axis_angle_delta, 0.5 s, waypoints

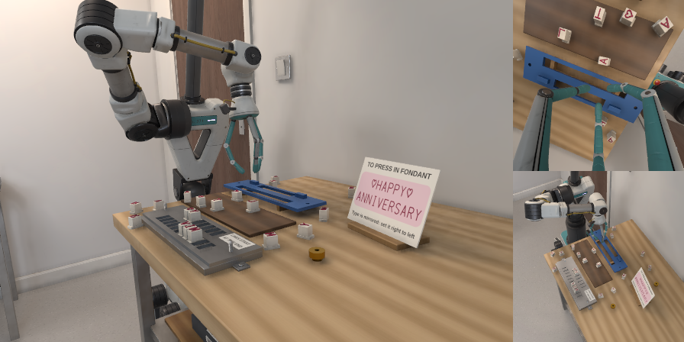R 442 11 86, 15 1 -99, -98 13 -15, 39, tips 0 -26 200, 22 13 200, -22 13 200. Camera 1302 -501 268, -84 52 -19, 53 85 -4

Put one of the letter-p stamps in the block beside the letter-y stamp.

position: -8.6 14.2 -1.7; rotation: 0.01 0.83 -0.56 10.3; gripper: 3.8; thumb: 0.0 0.0 0.0; index: 0.0 0.0 0.0; middle: 0.1 -0.1 0.0
